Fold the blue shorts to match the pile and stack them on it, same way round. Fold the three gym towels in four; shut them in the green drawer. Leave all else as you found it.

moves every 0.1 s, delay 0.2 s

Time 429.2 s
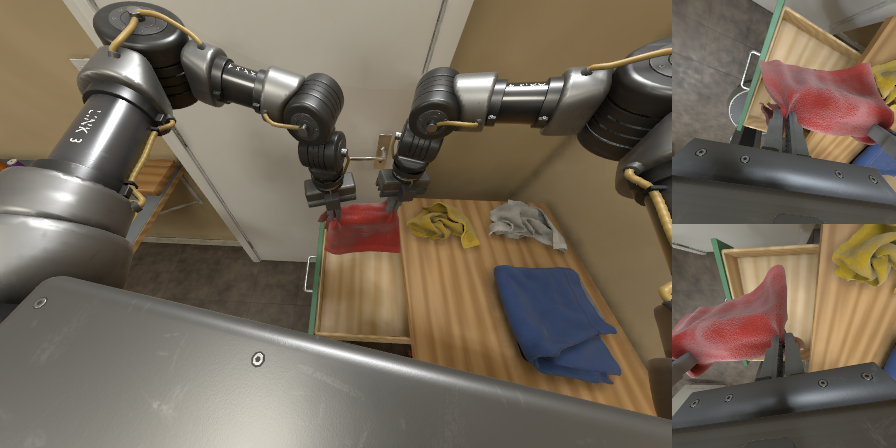C556 R534623345495600499599505514005e587534315 L496623340510599501599490513006e433534347 E512556

R502499499
hold
R500499500501500499500
R500500500
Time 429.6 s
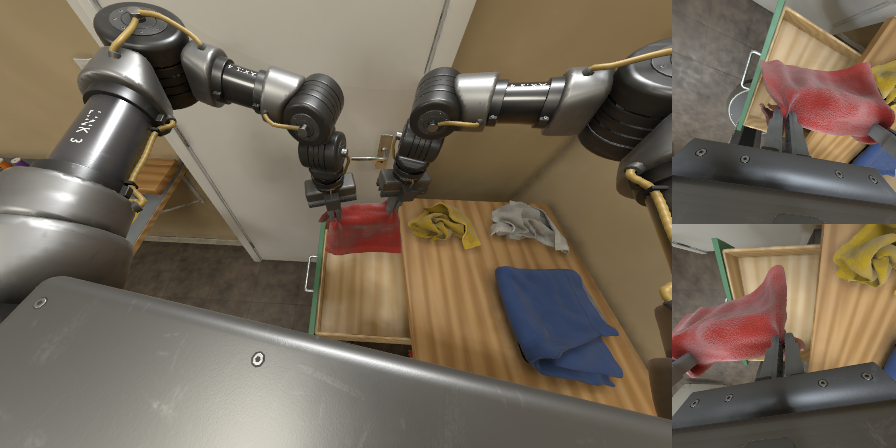C556 R534623345495600499599506514005e587534315 L496623340510599501599489513006e432535347 E512556

hold
hold
L500500500500500500500
R500500500500500500500
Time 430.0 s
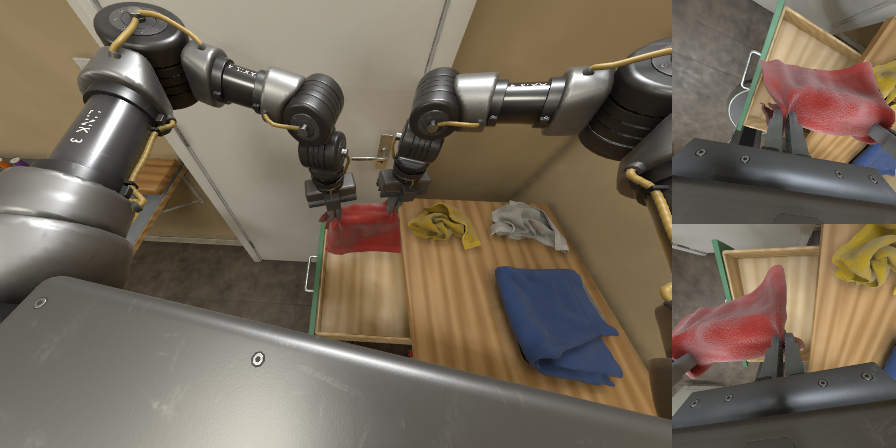C556 R534623345495600500599505513005e587534315 L496623340511599501599489513006e432535347 E512556

hold
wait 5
R501504503502501499500 L501504504502501501500
R502509507504502499500 L502509510504501501500
R504515511506503498500 L503514515506502501500
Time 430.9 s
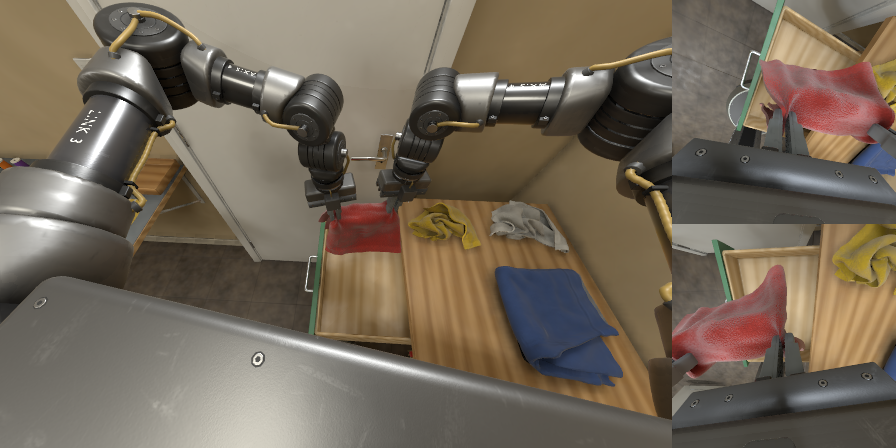C556 R534623345495600500599505513005e587534315 L496623340511599501599489513006e432535347 E512556

R505518515508504497500 L504517520508503501500
R505521517510505496500 L504521523510504501500
R505522518511506496500 L504523525511505501500
R505524520512506496500 L504525527512505502500
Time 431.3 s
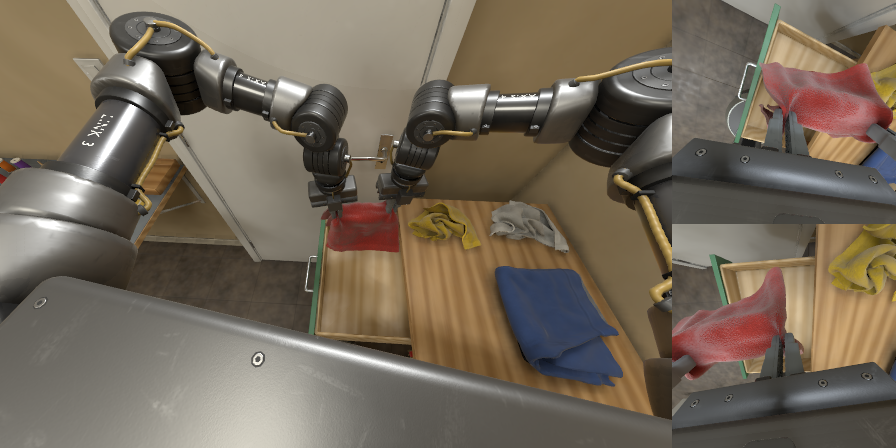C556 R536629350499600509600501509005e585539316 L498629347510599510599490508006e436539347 E512556

R505525521512506496500 L505525528513505502500
R506525521513506496500 L506525529513505501500
R506525520513507496500 L506525529512505501500
R506525520513507495500 L505526528512505502500
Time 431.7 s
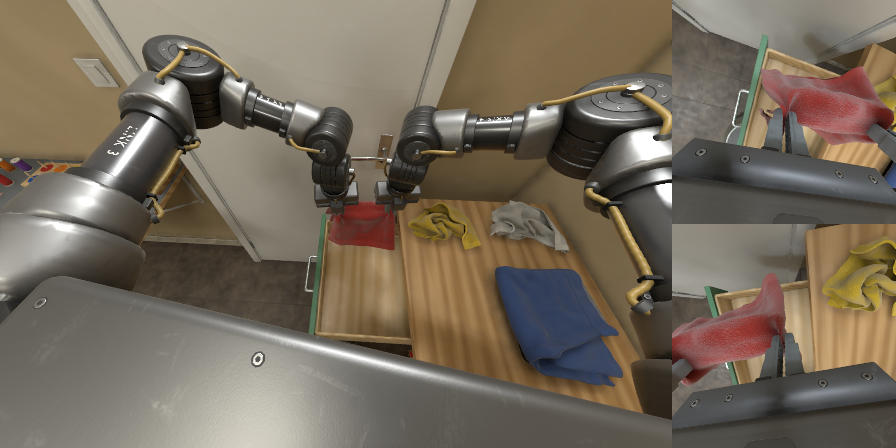C556 R538638358505597523600495501005e583545317 L499638356509597524600491500006e440544348 E512556

R505525520512506495500e490530501 L504525526513505502500e512518500
R504525519511504497500e497537498 L503525523512504500500e509518498
R503527517511502498500e501539496 L503526521512502500500
R503526517512501499500e503537494 L502526519512500499500
